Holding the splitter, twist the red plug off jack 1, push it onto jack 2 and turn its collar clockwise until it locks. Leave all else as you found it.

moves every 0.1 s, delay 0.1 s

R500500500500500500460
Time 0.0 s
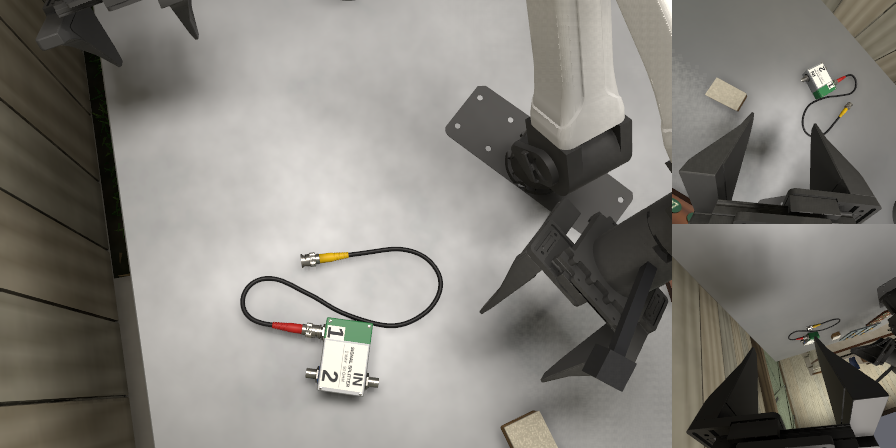C579 R459673322532575442594484532075 L542671255453581466433491573075

R501499498502502499460 L497500499500502500500
R502498495504504497466 L492499498499506499500
R504496491508507495500 L484500497498511499500
R507494489511509492500 L478501496497516498500
R508493486513512491500 L474502495497519498500
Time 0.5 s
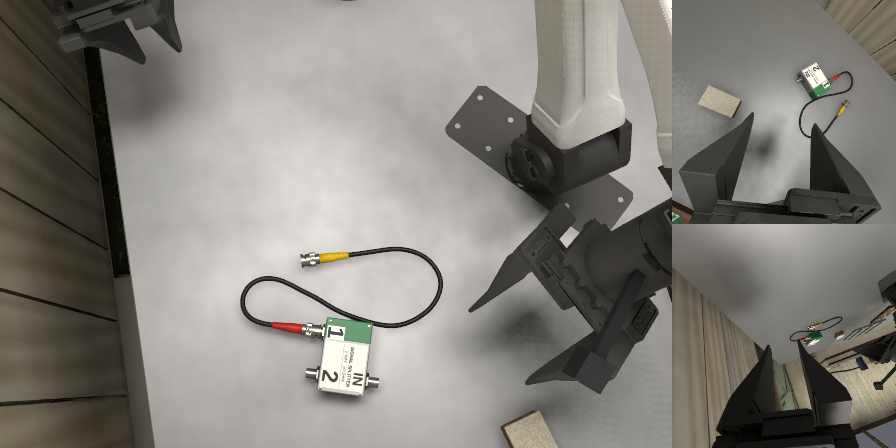C579 R460672320532578446595476523034 L536671254449581472443493582075

R508494486513513491500 L473503495497520498500
R509495486513513491500 L472506495497520498500
R509496486514512491500 L472508497497520498500
R510496486514512490500 L473510498497521498500
R510497485514512490500 L474512498496521498500
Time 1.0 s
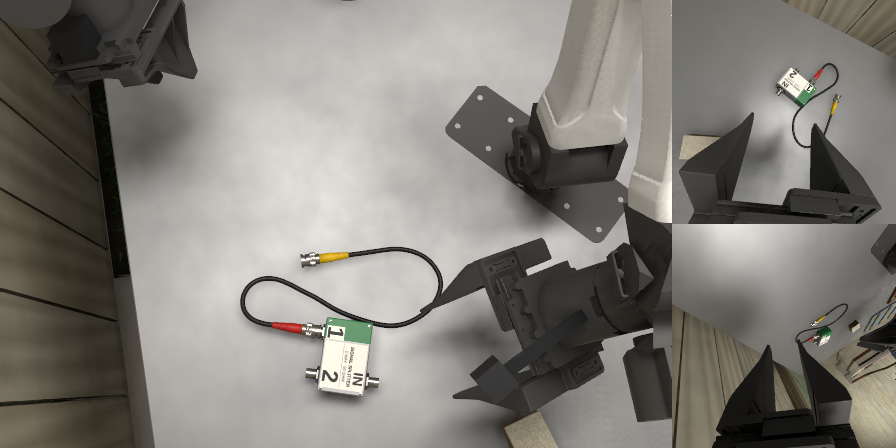C579 R465670313534584457592461496034 L523674252444582486472497596075

R509497486513513491500 L476514497496521498500
R508497485514513491500 L477517497497521498500
R508499485514512491500 L481519497497519498500
R508501485514512491500 L485519498497517498500
R509502487513512491500 L489516499498514499500
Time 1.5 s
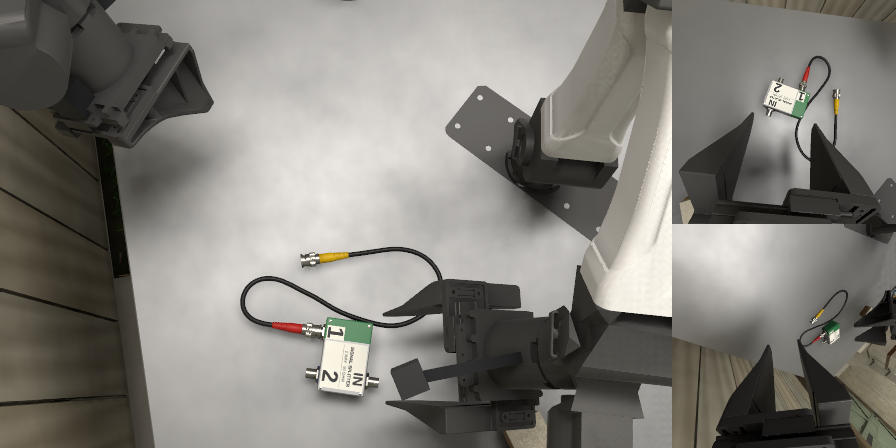C579 R469669306539587469582452469034 L513682251444583499503503600075

R508501488511511492500 L492513499499511499500
R507500490509509493500 L496509499499507499500
R505500492507506495500
R503500494505504497500
hold
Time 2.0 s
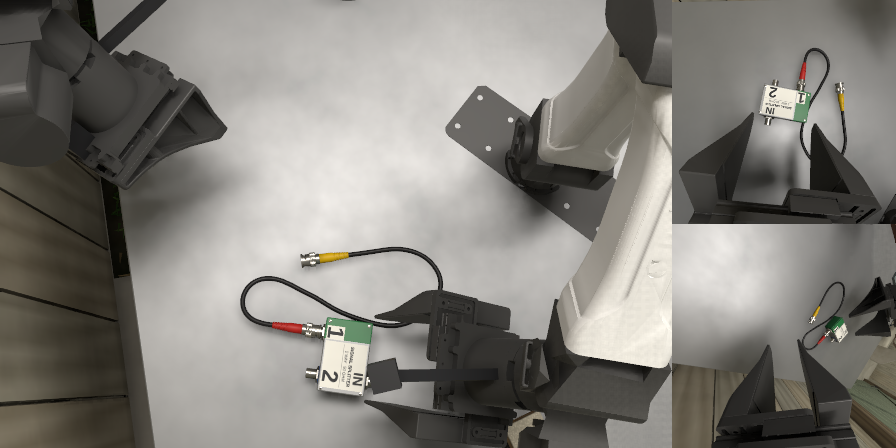C579 R472670302544587476572450452034 L511686251444583504513504599075

hold
hold
L491504501501501502500
L484507502502501503500
L485508502
L493507502
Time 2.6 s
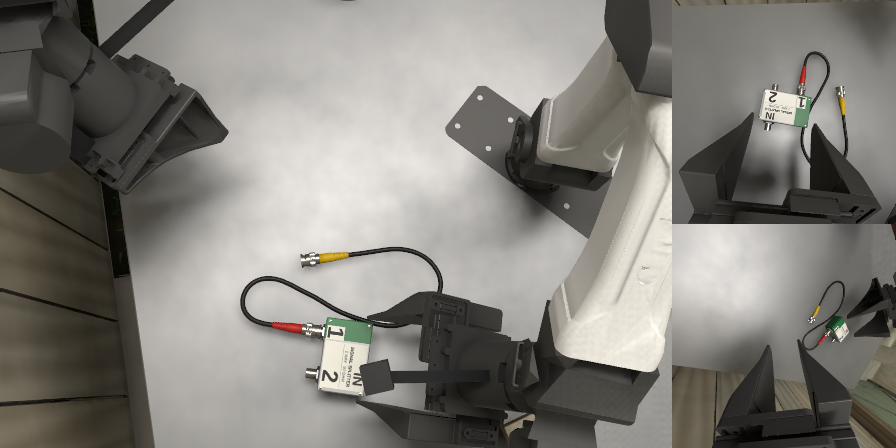C579 R472670302544587476572450452034 L507687251443582506514503599075

L497507502
L498507502
L498508502
L498509501
L497511501
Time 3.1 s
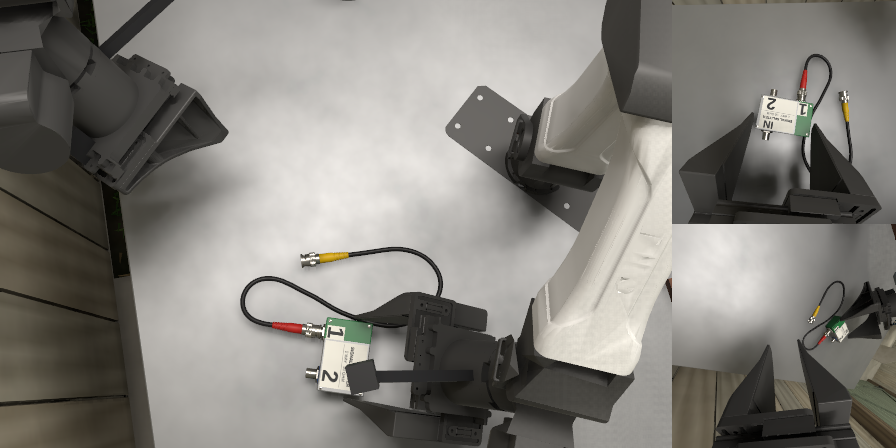C579 R472670302544587476572450452034 L506690252442582506514503599075

L497511501
L497510501
L497508501
hold
hold
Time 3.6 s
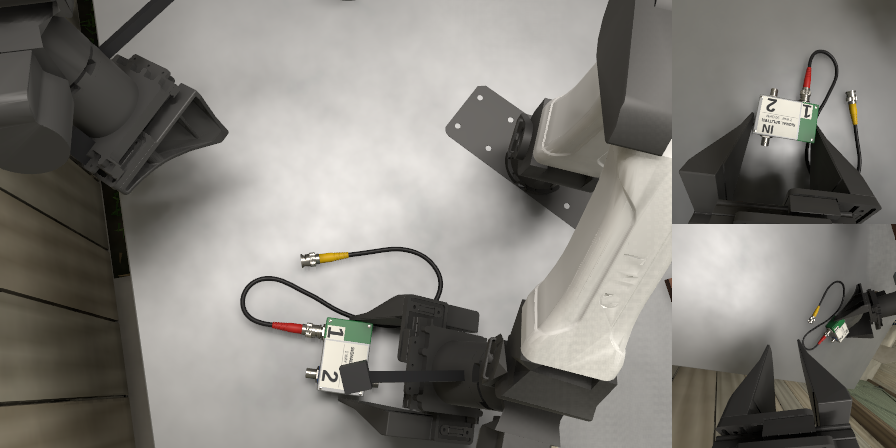C579 R472670302544587476572450452034 L505694252442581506514503599075

L500502501
hold
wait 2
R500500496503503498500 L500502502501500500460
R502500492505505496500 L500502502501500500460
R504500488509508493500 L500502502501500499490
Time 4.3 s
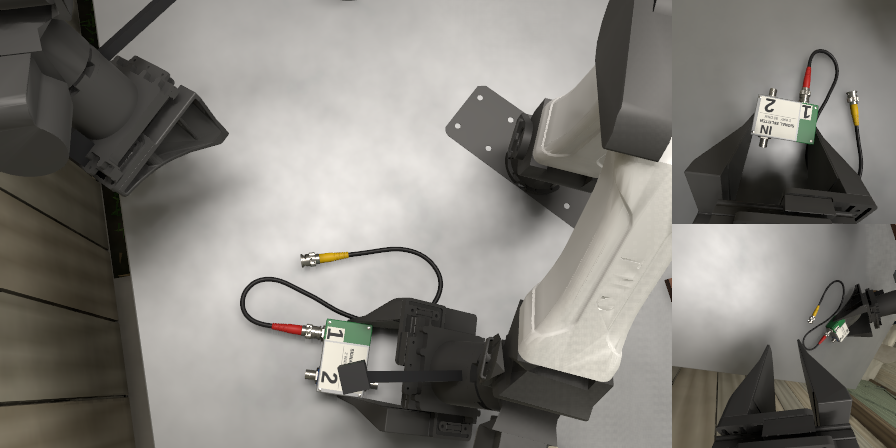C579 R472670301545586477570450448034 L505694252442581506514503599069

R506499486511510492500 L500500501500500500490
R506498484513512491500 L499491500499500501490
R506498484513513491500 L496480500497500503500
R506498485513513491500 L497471504495500504500
R506498485513512491500 L497467508493500504500
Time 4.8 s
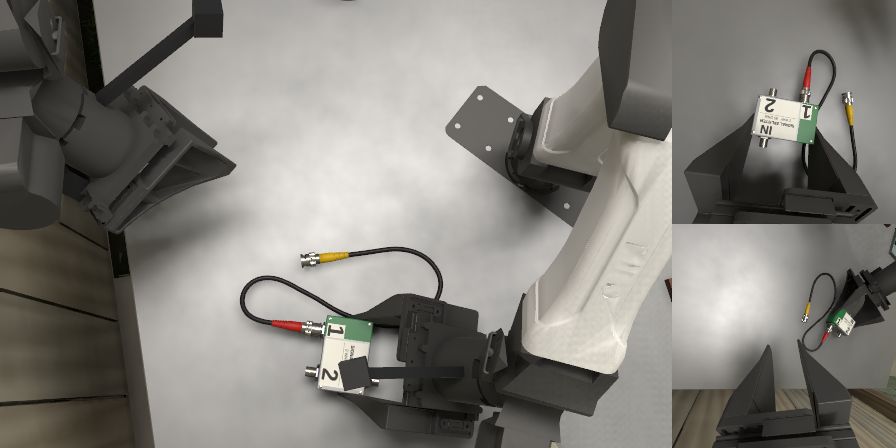C579 R475669294553583485551454428034 L504690253441581504514505599069

R507498485513512491500 L497469516490499504500
R507499484513512491500 L497474524488499504500
R508500484513512491500 L498479530487499504500
R509500484513513490500 L498481530487499505500
R510500484513512490500 L498483525488499505500
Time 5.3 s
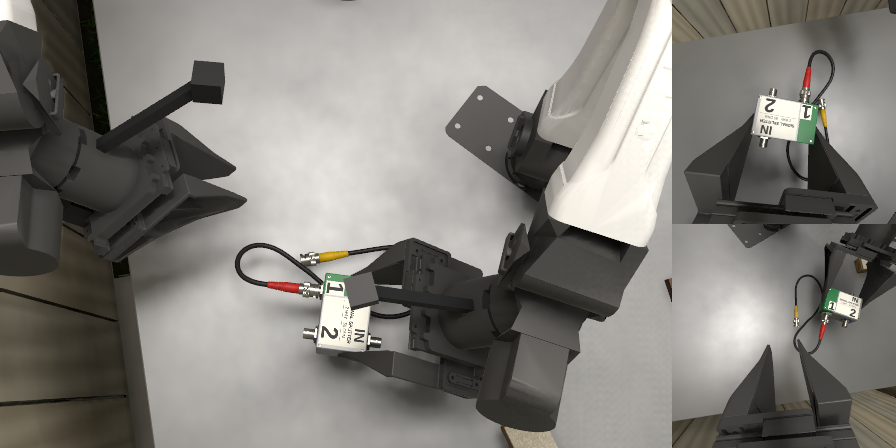C579 R479668287562578490530465411034 L504679264439578488511523597069

R511500485513512491500 L498485520489499504500
R511501484512512491500 L498488515491499504500
R510503486513513491500 L498490511493499504500
R511505487513512491500 L498492506
R513506490513512491500
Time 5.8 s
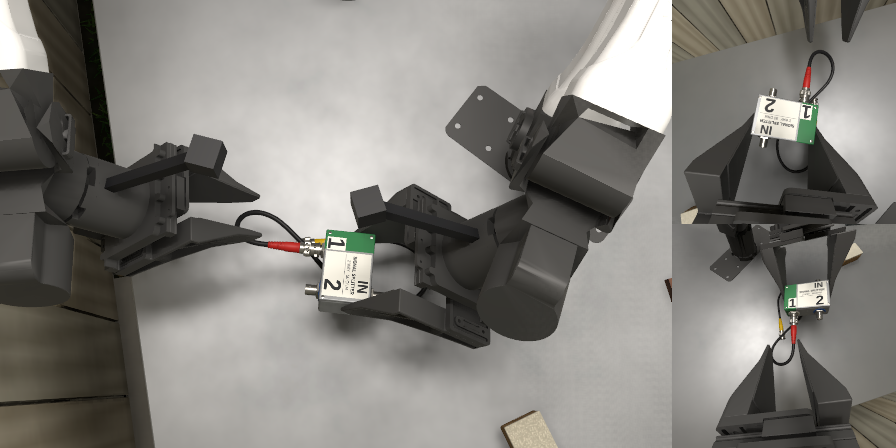C579 R484669281571570492507482402034 L505676271437575478508534594069

R514505493512510491500 L497495500498501502500
R513504496510509492500
R510503498507507494500
R507503499506505496500
R505501500
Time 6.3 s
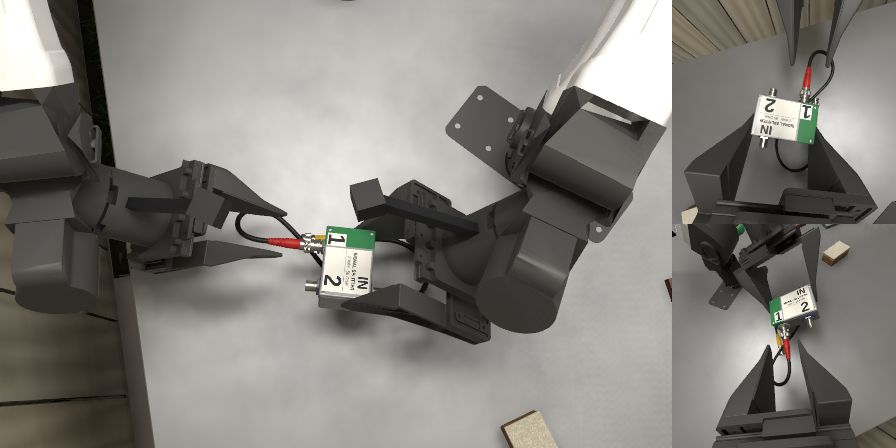C579 R489671278577563492492497400034 L505676271437575478509535593069

R503498500501501499500
hold
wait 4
R503501500
R505505499
R507508499500498499500
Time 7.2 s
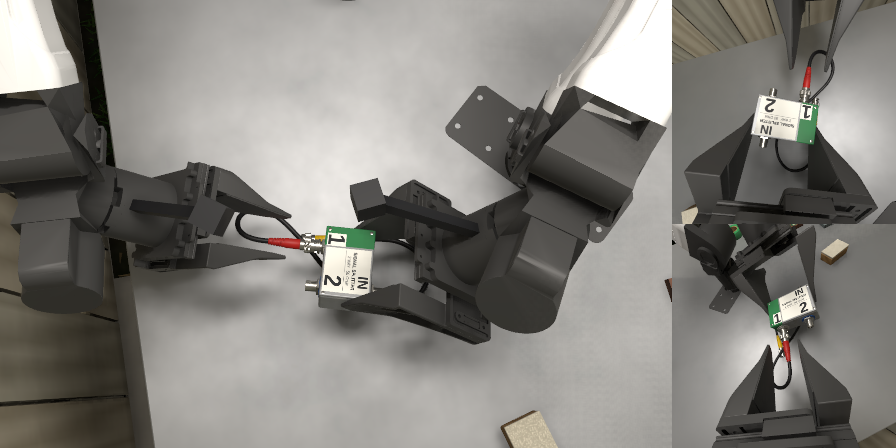C579 R490671278578563491491498400034 L505676271437575478509535593069

R509512499500498499496
R509515498
R509515499501499500495
R508514500
R507513500
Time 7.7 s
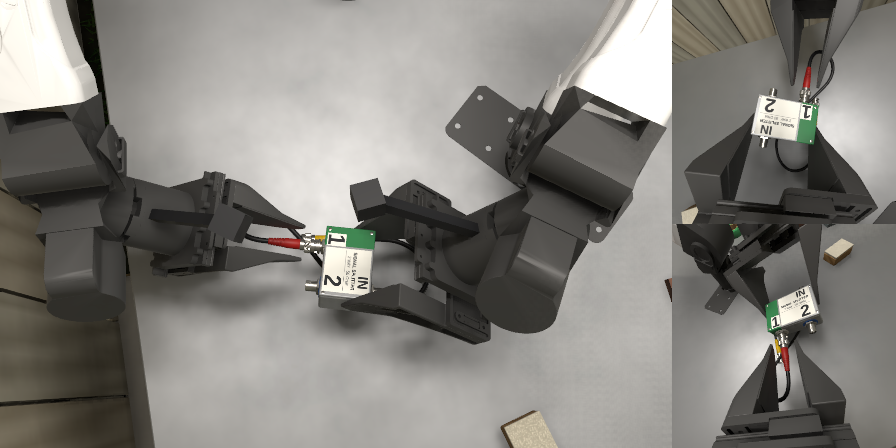C579 R493676277578562493493498400027 L505676271437575478509535593069

R506511500
R504509500501500501500
R503507500
R502506500
hold
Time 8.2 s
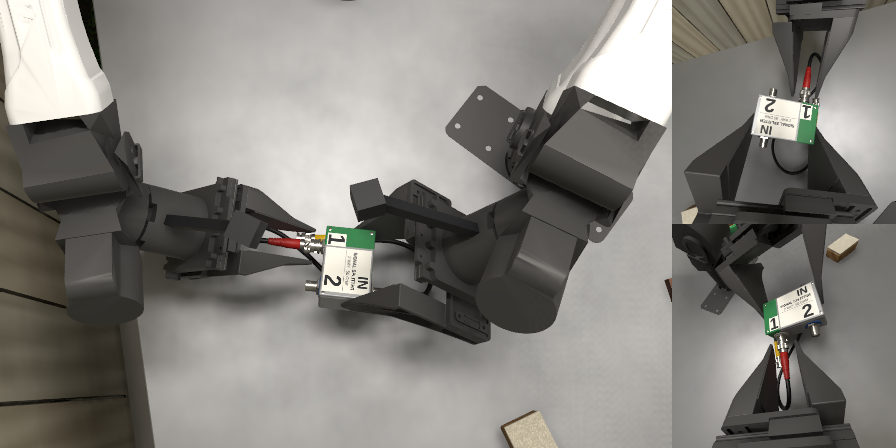C579 R495678277578562493493498400027 L505676271437575478509535593069

hold
hold
R502504500500500500473
R503503500
hold
hold
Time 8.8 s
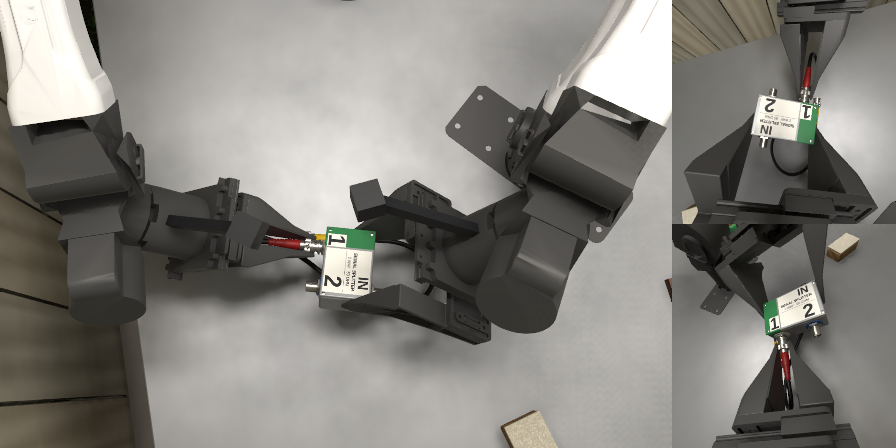C579 R495678277578562493493498400013 L505676271437575478508535593069

hold
R503502500499500501500
R503501500495499501500
R503500500490499502500 L497494500
R504499500484499503500
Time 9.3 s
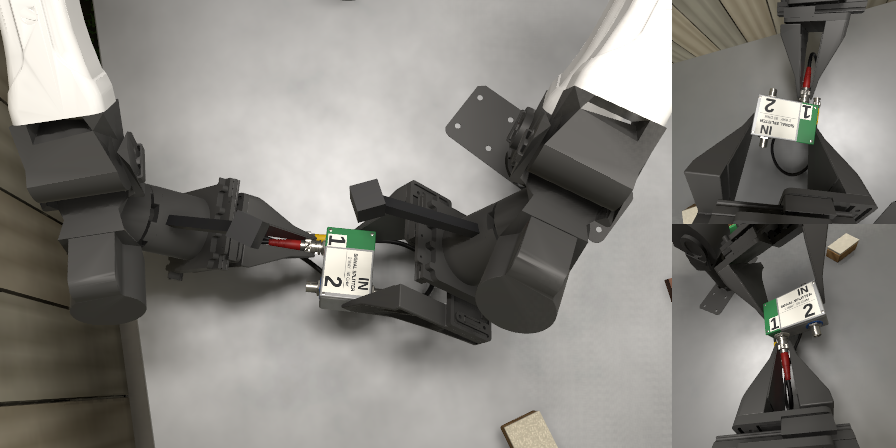C579 R495678277578562492493495400013 L505676271438575477508535593069

R503499499480499503500
R503499499478499503500
R503498498477499503500
R503498498477498503500
R503497498477498503500
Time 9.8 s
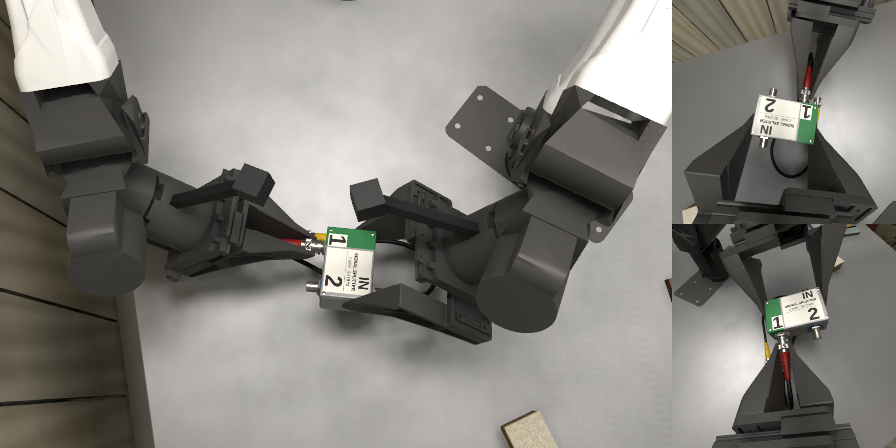C579 R495679277576559474494467406013 L505676271438575477508535593069

R503496499477498504500
R503496499477499503500
R503495499477499503500
R504495499477498503500
R503494499477498503500
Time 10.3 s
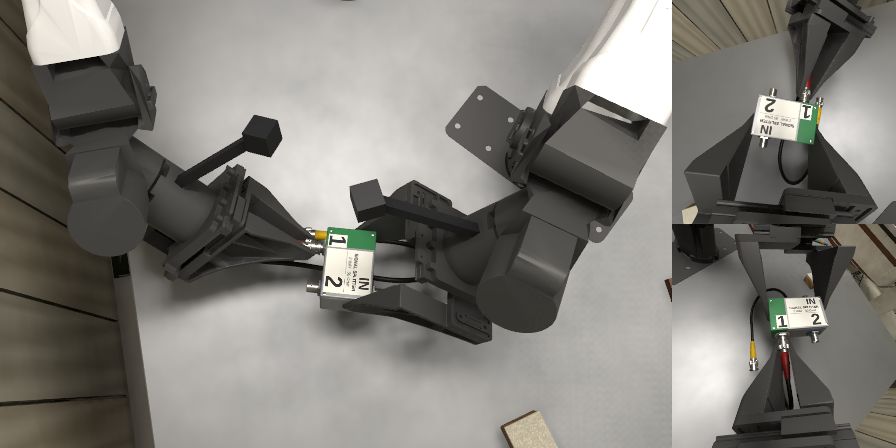C579 R495679276574551457496439421013 L505676271438575478509535593069

R503494499477498503500
R503496500477498503500
R503498500478498503500
R503497500477498503500
R503497501477498503500
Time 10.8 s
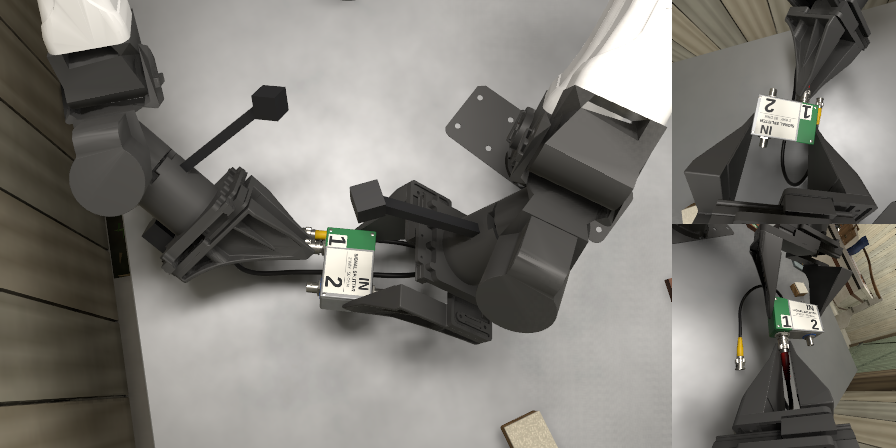C579 R495679276573538443500417444013 L505676271438575477508535594069

R504497501477498503500
R504497501477497503500
R504497501477497503500
R504496501477497503500
R505496502478497503500
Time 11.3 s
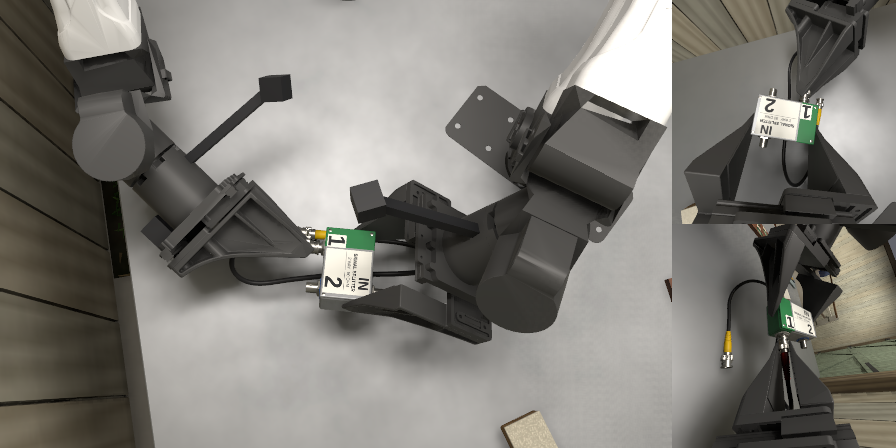C579 R495679276572520434503403474013 L505675271437575478507534594069

R505496502479498503500
R505496503482497503500
R505496503485497502500
hold
R506496504493497501500
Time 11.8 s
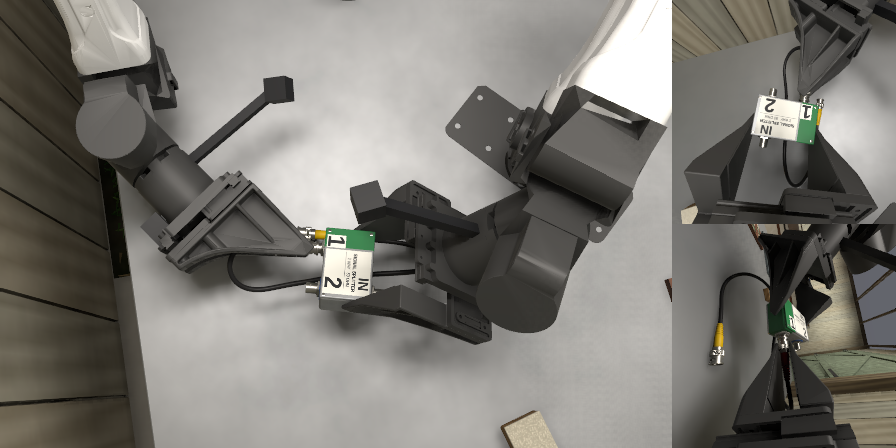C579 R495679275572506431506400498013 L505675271437575477507534594069

hold
hold
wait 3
R503498502495499501500
R501499501494500500500
R502499501494500500500
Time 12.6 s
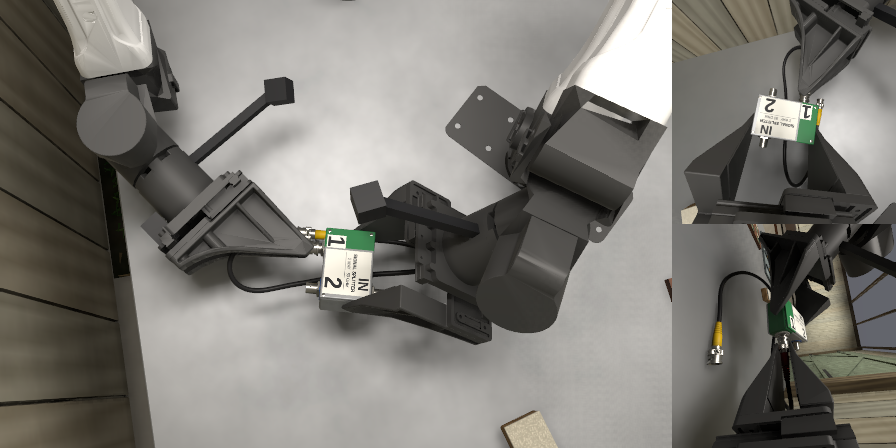C579 R494679275572504431506400500013 L505675271437575477507534594069

R502499501
R499499501498500500500
R497499502499500499500
R495499503500499498500
R493499502
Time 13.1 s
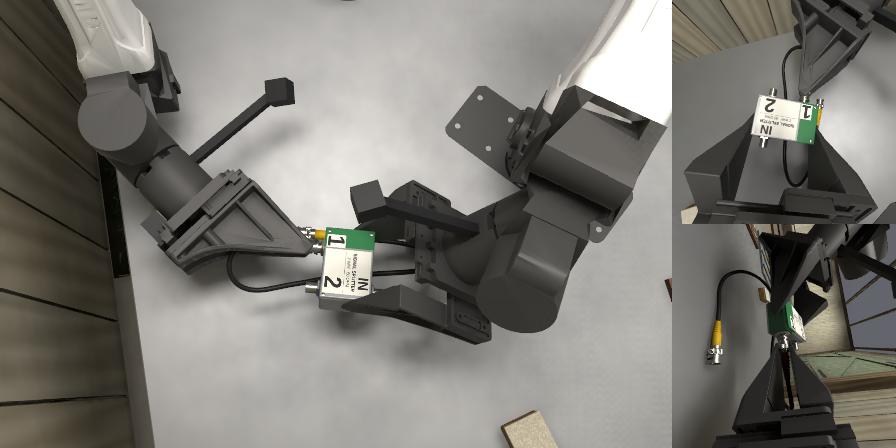C579 R494678275572501430506400504013 L504675271437574478508534594069

R491497502
R490495501498500499500
R491495499
R492494495
R495494489499500500500
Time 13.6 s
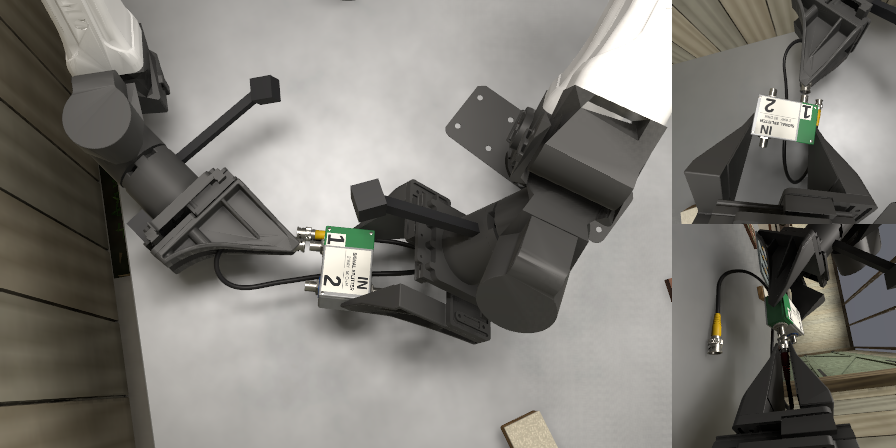C579 R490678275572501431504400503013 L504675271437574478508534594069

R496493483
R498494481
R499495483
R502497486
R503497489
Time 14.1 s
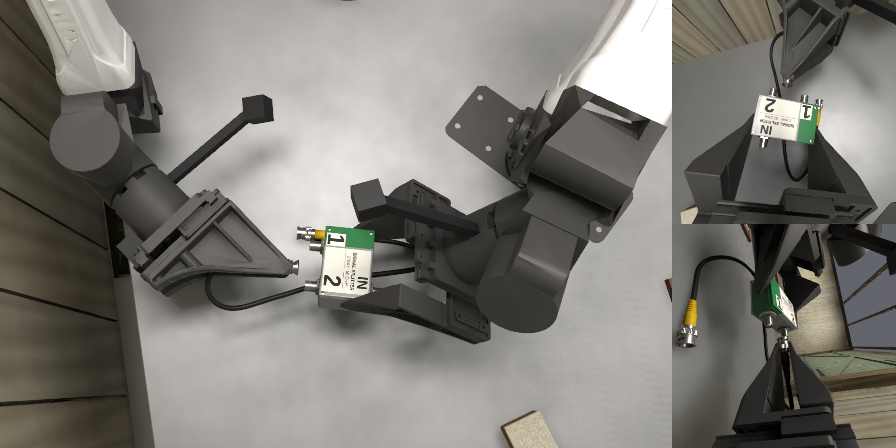C579 R490675268572500431504400504013 L504675271437574478508534594069

R501498491
R501499494500501500500
hold
hold
hold
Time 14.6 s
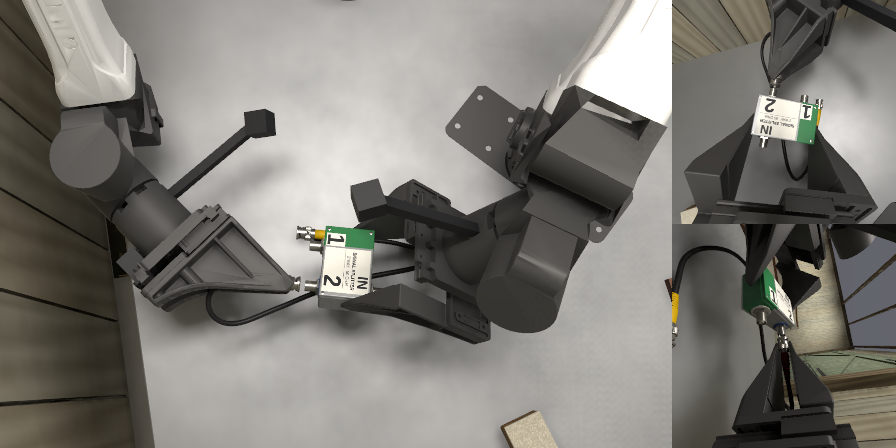C579 R490675266572501430504400504013 L504675271437574478508534594069

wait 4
R502497498
R502495498500501500500
R503497498
R503498498
R504497498
R503496498499500500500
